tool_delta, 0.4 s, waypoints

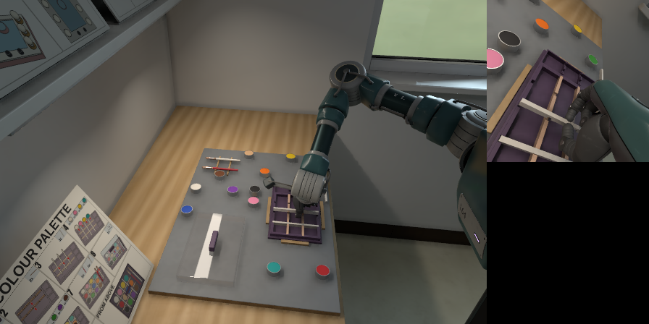R 176 762 823, -1 100 2, 24 -2 97, 0, tips 17 37 106, 19 54 108, 6 45 63, -10 42 56, -22 42 51. Base. Camera 798, 1 57 82, 100 -1 0

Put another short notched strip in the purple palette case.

R500500504500500500500t503520487i504482486m500499501r500500500l500500500 B500500500
